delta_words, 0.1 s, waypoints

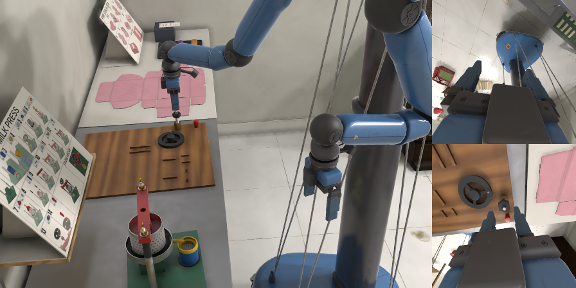R -211 989 1732, 0 100 0, -9 0 100, 42. L 220 870 983, 0 100 0, -38 0 92, 94. Base. Camera 1115, -3 57 82, 100 5 0

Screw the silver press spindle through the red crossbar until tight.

R left 1 down 27 away 2 tipaway 0 L right 0 B500500500
